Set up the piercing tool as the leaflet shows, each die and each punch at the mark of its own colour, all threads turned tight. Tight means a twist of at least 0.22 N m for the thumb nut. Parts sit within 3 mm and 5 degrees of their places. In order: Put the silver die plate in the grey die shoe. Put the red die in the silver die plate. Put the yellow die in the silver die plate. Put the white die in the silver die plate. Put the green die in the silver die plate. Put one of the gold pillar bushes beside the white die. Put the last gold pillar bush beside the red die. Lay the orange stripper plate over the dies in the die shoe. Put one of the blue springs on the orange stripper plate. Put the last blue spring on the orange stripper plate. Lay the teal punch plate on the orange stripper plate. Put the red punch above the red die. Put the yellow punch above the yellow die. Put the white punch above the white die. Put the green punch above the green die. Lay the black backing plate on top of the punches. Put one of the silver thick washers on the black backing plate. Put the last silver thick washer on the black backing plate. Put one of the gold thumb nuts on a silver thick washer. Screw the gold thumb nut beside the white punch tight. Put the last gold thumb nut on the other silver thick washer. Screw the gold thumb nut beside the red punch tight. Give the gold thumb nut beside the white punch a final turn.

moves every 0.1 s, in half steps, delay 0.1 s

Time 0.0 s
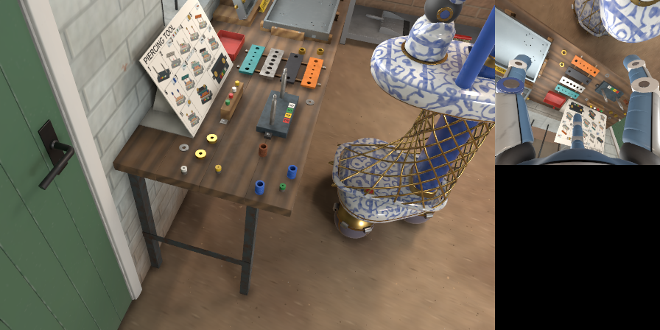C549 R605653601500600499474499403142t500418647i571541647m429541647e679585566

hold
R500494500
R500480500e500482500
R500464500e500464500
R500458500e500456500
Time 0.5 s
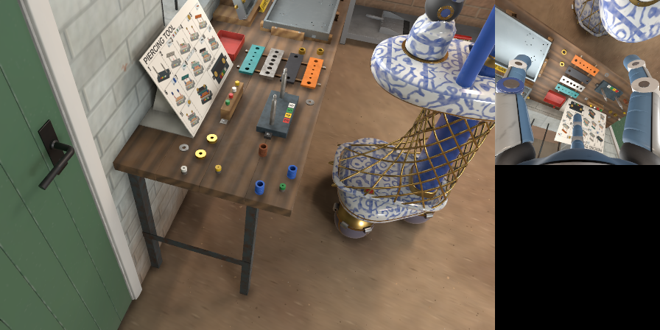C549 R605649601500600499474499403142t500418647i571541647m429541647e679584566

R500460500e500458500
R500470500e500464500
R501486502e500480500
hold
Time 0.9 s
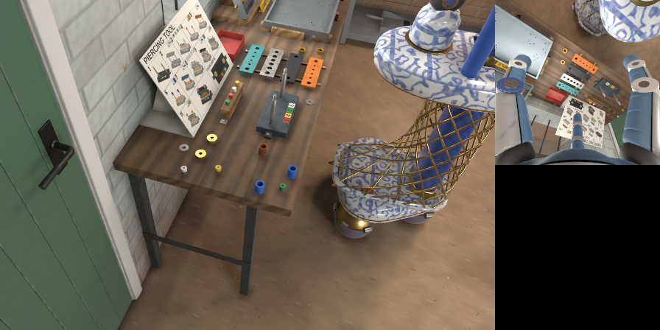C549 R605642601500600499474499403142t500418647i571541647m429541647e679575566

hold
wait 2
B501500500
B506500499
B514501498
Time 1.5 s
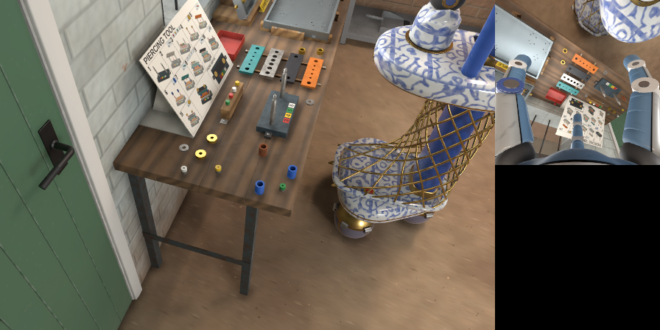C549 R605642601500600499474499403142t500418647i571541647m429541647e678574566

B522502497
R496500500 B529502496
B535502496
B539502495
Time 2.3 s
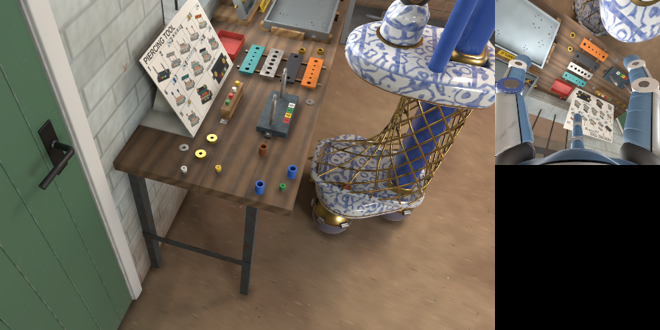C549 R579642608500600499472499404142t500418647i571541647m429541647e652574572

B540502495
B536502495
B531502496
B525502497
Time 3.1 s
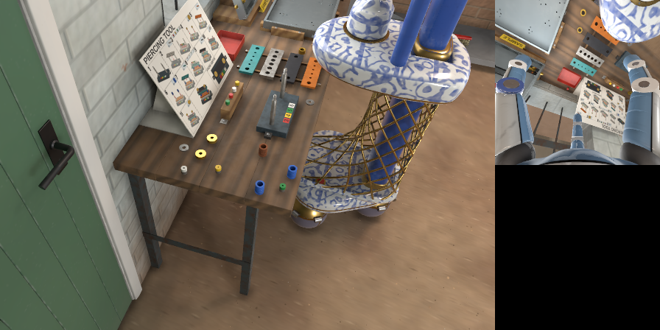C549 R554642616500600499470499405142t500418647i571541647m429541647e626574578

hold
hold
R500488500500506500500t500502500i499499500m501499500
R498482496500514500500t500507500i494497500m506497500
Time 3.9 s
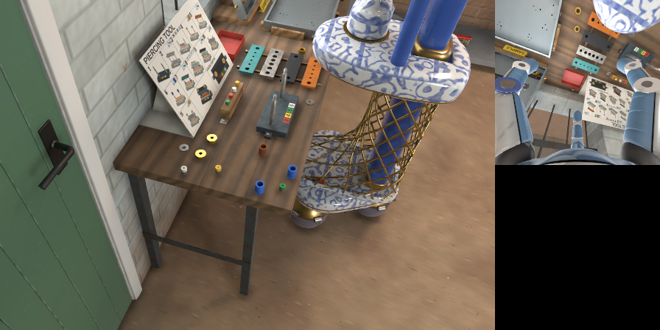C549 R553645614500600499453500412125t500430647i561535647m439535647e626574578

R484592478501540502500t500504500i491494500m509494500
R484592478501538502500t500505500i491495500m509495500
R485592476498538501500t500507500i491495500m509495500
R484592476498540501500t500508500i497498500m503498500
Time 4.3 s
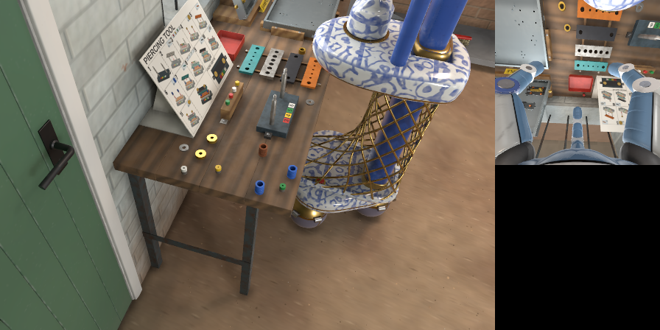C549 R550666609500600500429500430104t500437647i551529647m449529647e620574579

R484592478501540502500t500508500i497498500m503498500
R484592476501540502500t500508500i497498500m503498500
R485590476501540502500t500501500i492496499m508496499
R484592476499540503500t500517498i472484494m528484494
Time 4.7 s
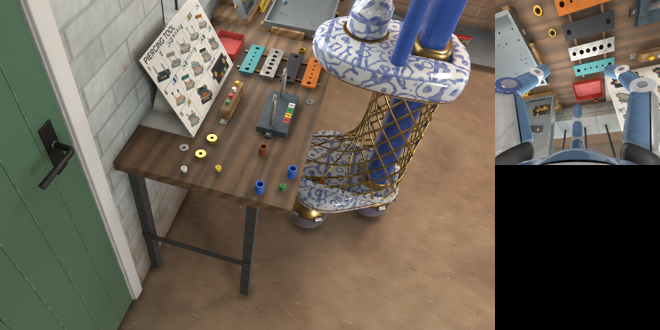C549 R547687604501600500411500455090t500447647i546526647m454526647e607574582

R484592476499540503500t500500499i500500499m500500499
R486592478500538500500t500500499i507504501m493504501
R484592478500538500500t500494500
R484592476499540503500
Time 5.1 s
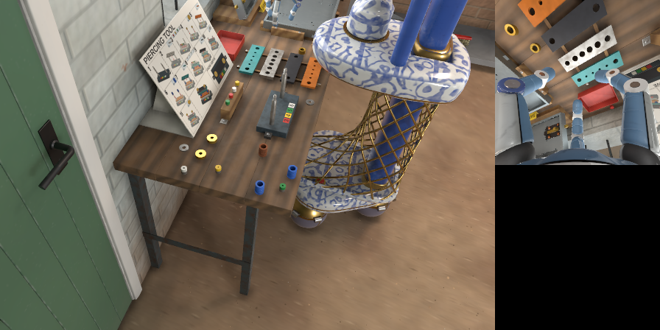C549 R543707599501600500401501484073t500452646i537522646m463522646e590579584

R485592476499540503500m498501500
R485592476498540501500
R484584478498536501500
R489574483501528502500
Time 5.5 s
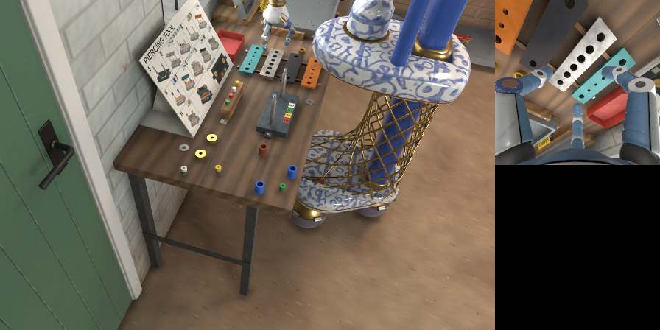C549 R540728594501600500401501515084t500450646i543525647m457525647e569590585

R494556490501516502500
R496538495498508501500
R497518499
hold
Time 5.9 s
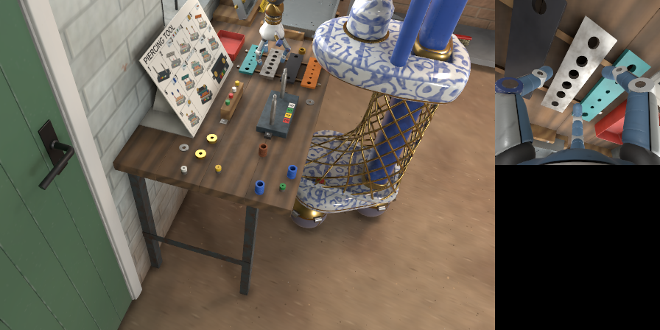C549 R539741592501600500405501530084t500450646i543525647m457525647e558599586

hold
hold
hold
hold
hold
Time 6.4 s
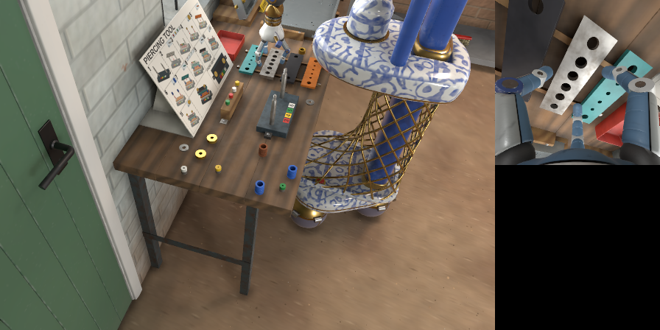C549 R539742592500600500405500530084t500450646i543525647m457525647e558600586

R502510506
R504518509501500502500t500503501i498498500m502499500
R501520508t500505501i496497500m504497500
R501518502t500505500
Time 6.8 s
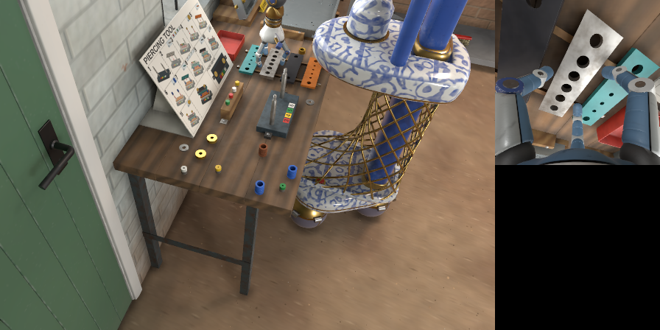C549 R539744593500600500405500530082t500451647i542524647m458525647e557601588

R500512500t500505500i495498500m504497500
Rt500500499i495498500m504498500
Ri495497500m505498500
R500502500i496497500m500500499
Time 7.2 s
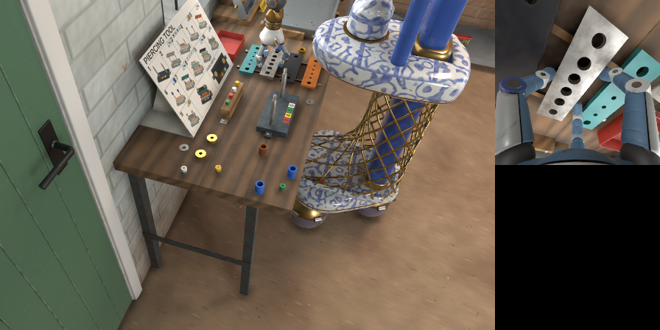C549 R539746593500600500405500530073t500454647i537522647m462522647e555603589

R500502500i496497499
Ri495496500m498501500
hold
Ri496496500
Ri495496499
hold
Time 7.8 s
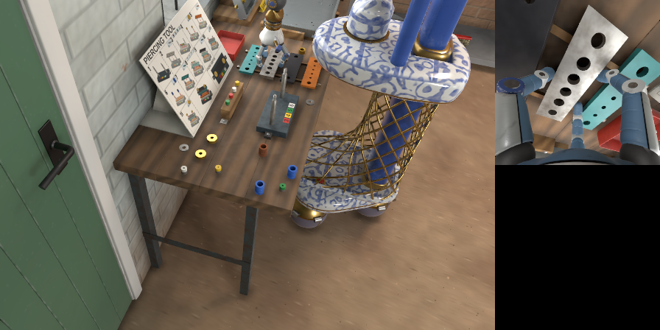C549 R539747593500600500405500530071t500453646i532521647m461523647e555604589

Ri495495499
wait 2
Rt500500501i496495500
hold
Ri495495499
Rt500508499i492493497m509495499
Rt500516497i484488493m518489496
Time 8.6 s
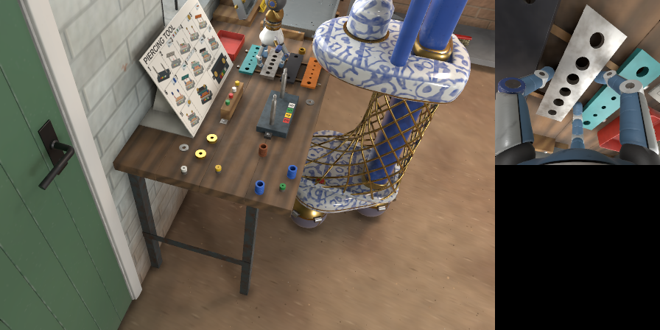C549 R539747593500600500405500530069t500452647i530519648m461523647e555604589

Rt500522495i478484489m524486492
Ri481484491m517488494
Rt500525494i485482492m511487495
Rt500524494i490482494m505487497
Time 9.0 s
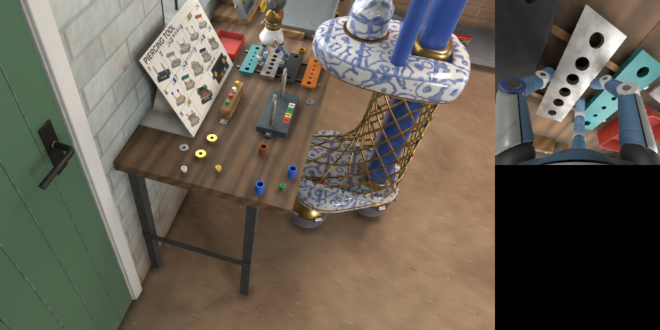C549 R539747593500600500405500530051t500454647i518518644m478519644e554604589

Ri492481494m504486497
hold
Ri493479494m504485497
R503496501
R506482500i494479494m503485497
R507464497
R506438493i496478493m502485496
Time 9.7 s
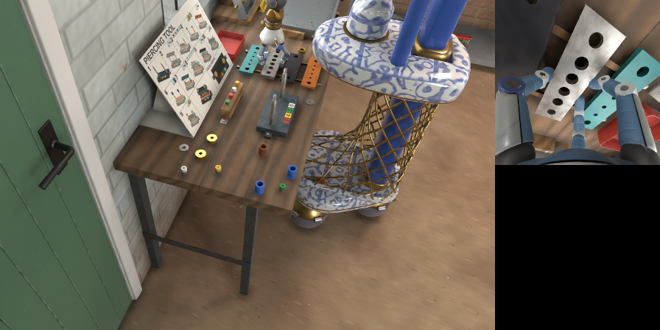C549 R539746593500600500405500530051t500453647i518517645m477517645e555603589

R502414490
R502402480501500497500i497478494m501486497
R501400465
R501410445i498480494m500485497
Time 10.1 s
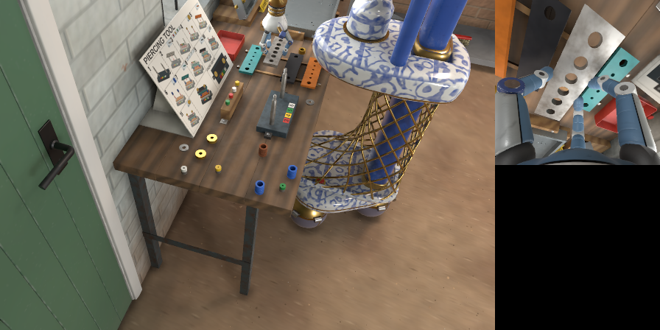C549 R540729590499600500405499530051t500452647i518516645m476516644e568590582

R500420428
R499438414
R497454406
R497470399
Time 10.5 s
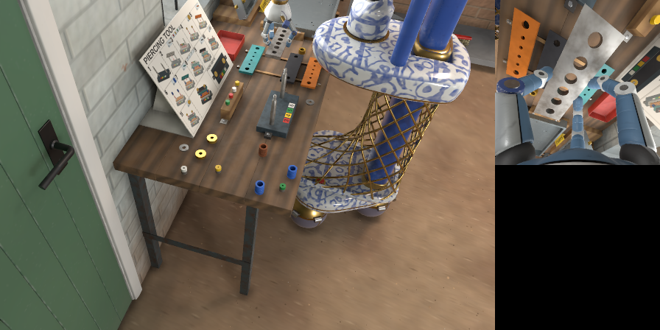C549 R540713575499600500405499530051t500451647i518515644m476515645e584581572

R500480396
R499484394e506506456
R500486396e503508455
R500486396e501510461
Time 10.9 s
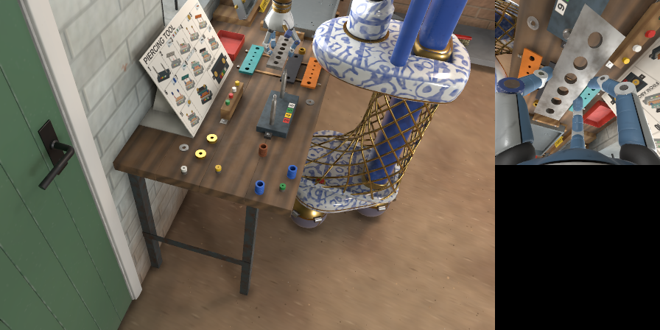C549 R539708553500600501405500530051t500451647i518515644m475515645e588581563

R501484398e501512465
R499484405e501512465
R500490418i499481496m500486497
R501504445
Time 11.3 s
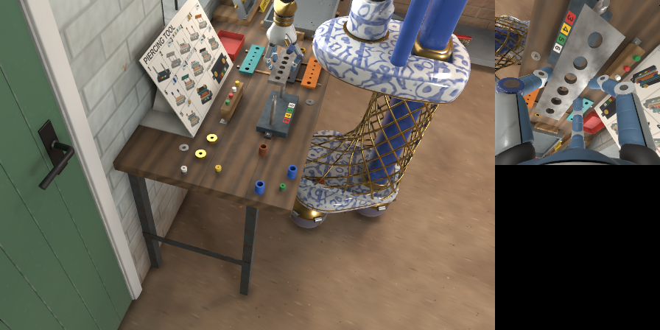C549 R539706530500600501405499530051t500451647i518515644m475515645e588583554

R499516472
R499512492
hold
hold
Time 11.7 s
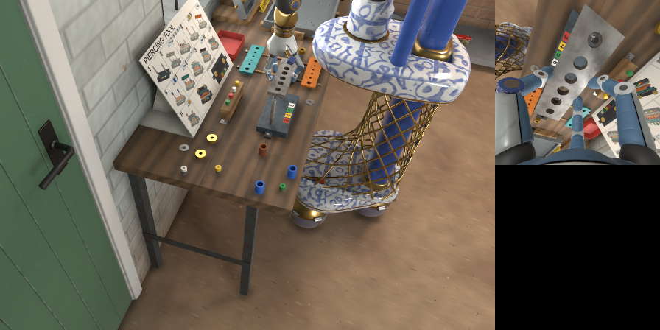C549 R538709522499600500405499530051t500451647i518515645m475515645e586585549

R501494502499500498500
hold
hold
hold
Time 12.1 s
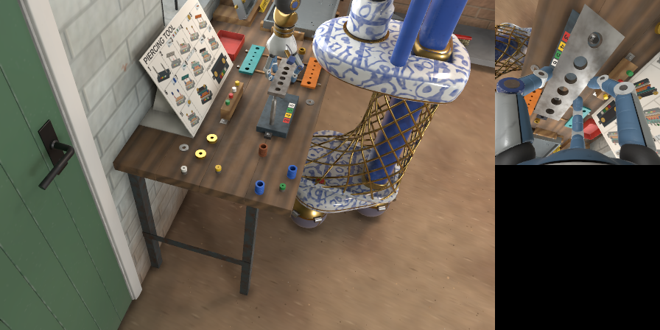C549 R538709522500600500405500530051t500451647i518515645m475515645e586585549

hold
R496504502499498498500
R490512502
R492514501
R498516501
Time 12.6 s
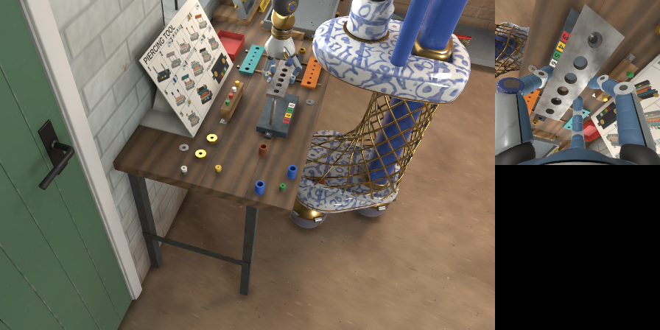C549 R537712522500600500404500529051t500451647i518515645m475515645e584587549

R501516502
R501516502
R502516499
R502518499
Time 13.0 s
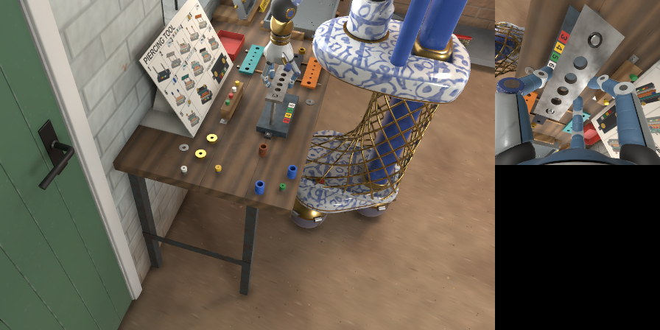C549 R537716522500600500404500529051t500451647i518515645m475515645e582589547

R500522500
R502526499
R502528499
R500532500498500501500
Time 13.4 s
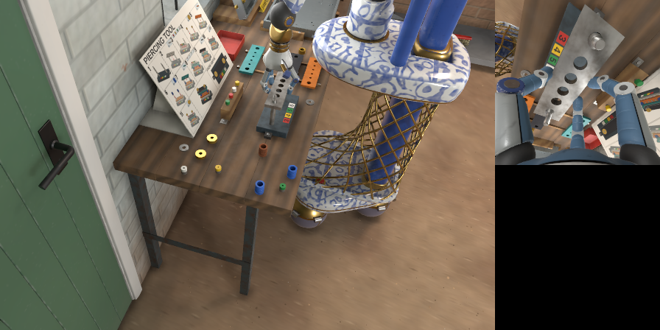C549 R537722522500600500404500529051t500451647i518515645m475515645e578592544

R500536500
R502534499
R502534499499500498500
R502534499
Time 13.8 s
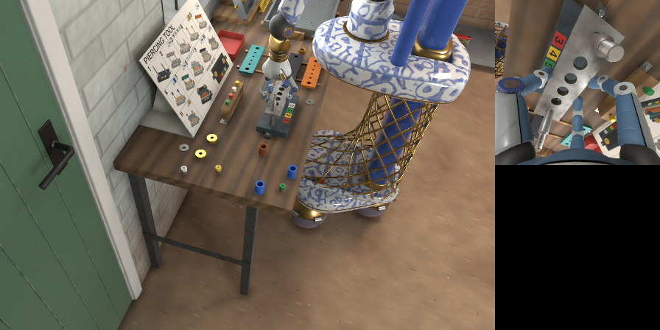C549 R537732522500600500404500529051t500451647i518515645m475515645e572598541

R502534499
R502530499
R500524500
R502516499
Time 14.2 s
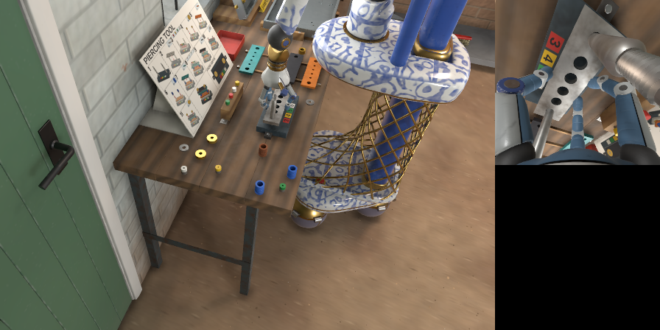C549 R537740523500600500404500529051t500451647i518515645m475515645e568603539

R502506499
hold
hold
hold
R502500499500500500500t500514498i498491498m501495499
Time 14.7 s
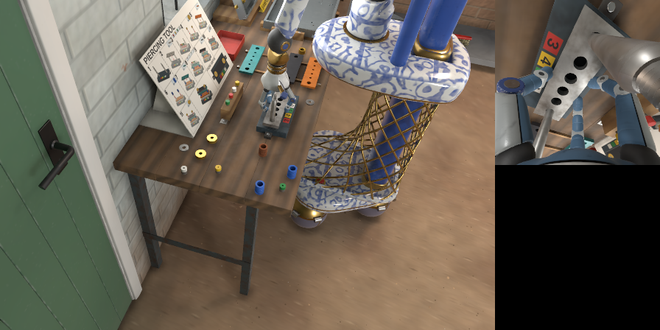C549 R537742522500600499404500529051t500451647i518515645m475515645e567604538

Rt500499500i499500500m501500500
R500498500i501500500m499500500
Rt500498500i502500500m498500500
Rt500499500i503500500m497500500
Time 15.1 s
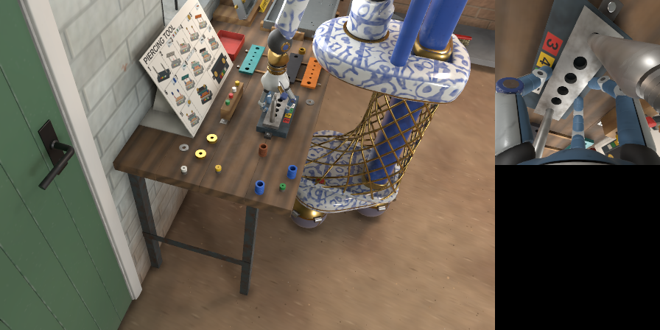C549 R537742522500600499404500529055t500449647i518517645m475517645e567604538

R502496499t500498500i504500500m497500500
R502482499t500496500i511502501m490504501
R501466502t500497500i519506501m486506501
R499450503t500501500i518506501m489505501
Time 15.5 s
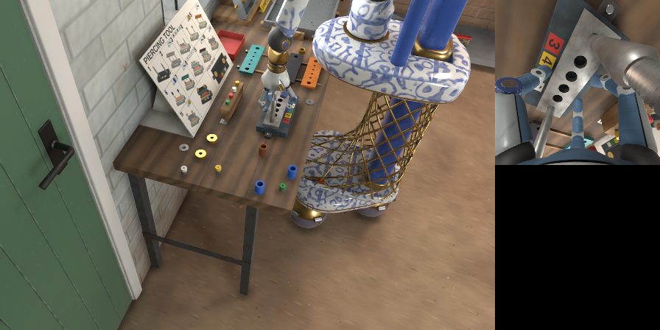C549 R537739522500600499404500529065t500446647i525518646m468519646e568603539

R501442502t500503500i511504500m495503500
R501440502t500504500i504501500m499501500
R500440500t500504500
R500440500t500505500
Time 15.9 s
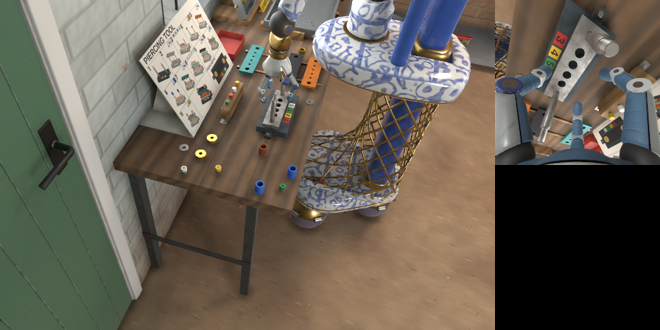C549 R537727522500600499404500529078t500449647i539523646m461523646e574595543

R500440500t500505500
R499440503t500504500
R499440503500496500500i498498500m502499500
R498442510499480503500t500507500i493495500m507496500
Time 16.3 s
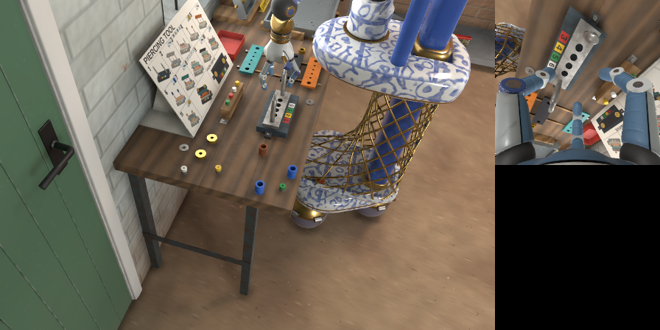C549 R537713523500600499404500529075t500454647i539523646m461523646e582588548

R493450525500464504500t500512500i490494500m510494500
R486476554499456507500t500512500i490494500m510494500
R478502583499452507500t500513500i489494500m510494500
R473518596498454505500t500513500i490494500m510494500
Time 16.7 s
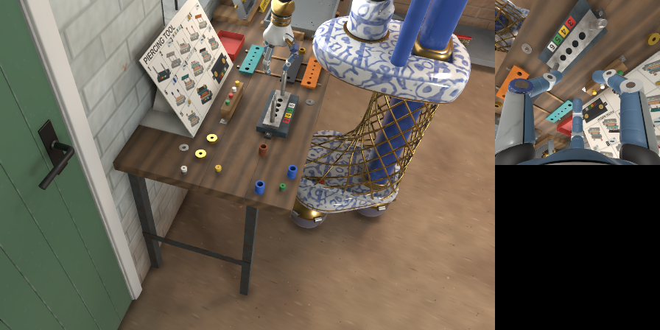C549 R535705531496600497400496501051t500466647i529517647m471517646e587583556

R471524597498456505500t500506500i491495500m509495500
R473526596499456507500t500506500i495497500m504498500
R474526598499456507500i497498500m504498500
R472524599499454507500t500506498i494497498m505497498
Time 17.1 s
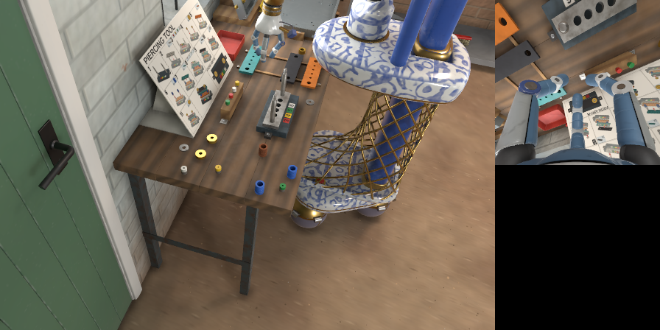C549 R529711552494600493406492468031t500477647i520511647m479512646e582583567

R473524600499454507500t500501500i499500500m501499500
R475524600499456507500m500500501
R472524599499456507500
R467526596499456507500
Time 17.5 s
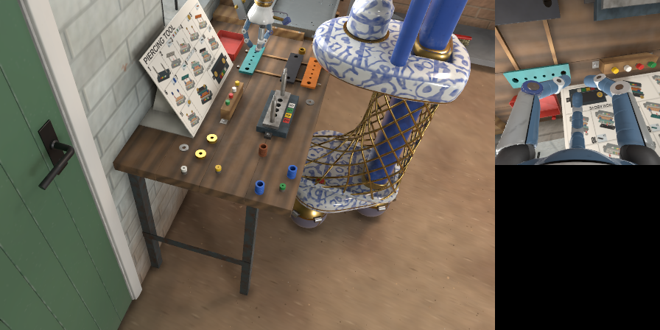C549 R523716574492599489423487438026t500479647i518511646m481511647e575586582

R461526594499454507500
R453524589499454507500
R447524585499452507500
R437526576499452507500
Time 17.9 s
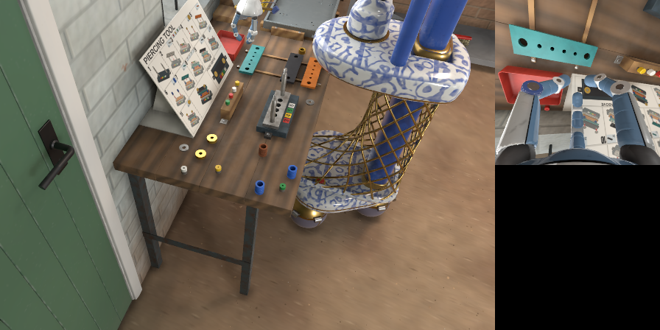C549 R514722594492598484450482415027t500479647i518511647m481511647e568594600

R427526570499454507500
R419524560499454507500
R415522551499456509500
R409522542499458509500
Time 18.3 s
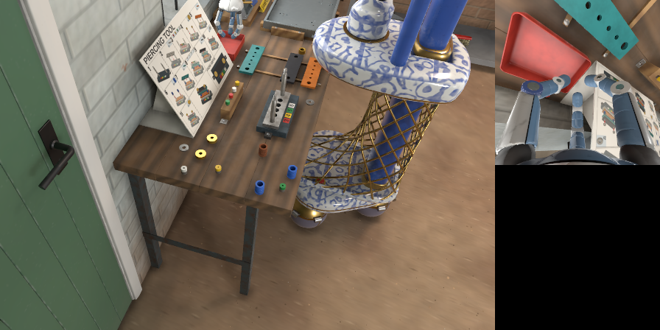C549 R497728609495598479485479404027t500479647i518511647m481511647e561608615

R405520533499458507500
R411520526499464507500
R424522521499470507500
R452526514500480504500
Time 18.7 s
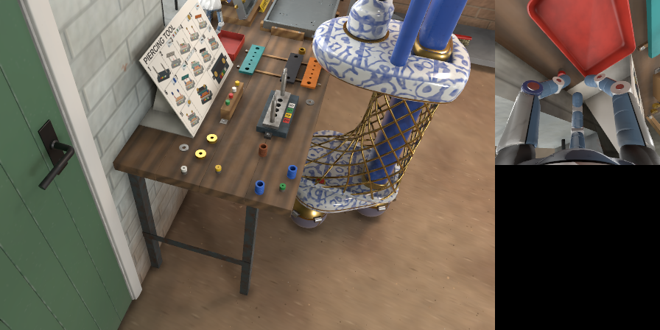C549 R478733616497597476515477404027t500479647i518511647m481511647e551629620

R477526503499490503500
R490516498
hold
hold
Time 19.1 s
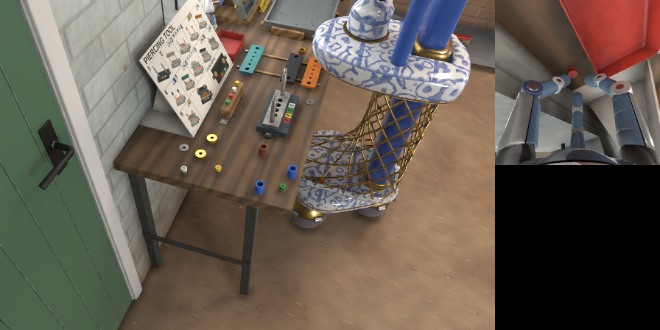C549 R473737617498597475522476405027t500479647i518511647m481511647e546640619

hold
hold
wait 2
R500502500
R501506502
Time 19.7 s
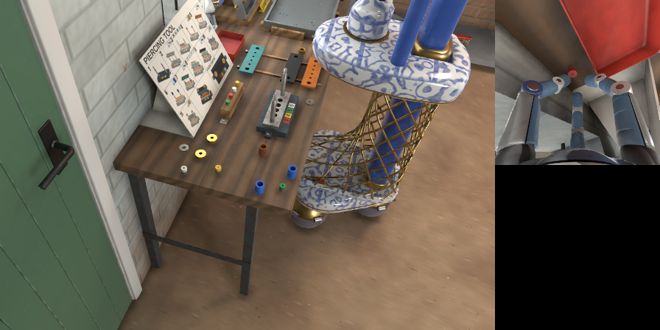C549 R473737617497597475522476405027t500479647i518511647m481511647e546640619

R501508502
R503510501
R502510499503500501500
R502510499
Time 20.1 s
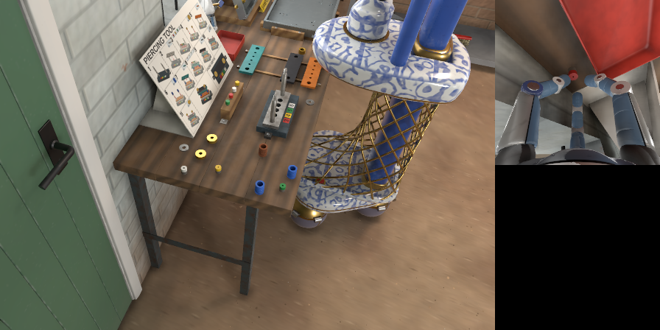C549 R473739617497597476522477405027t500479647i518511647m481511647e546641619

R500508500500500500500
R501510502
R501510502
R503508501
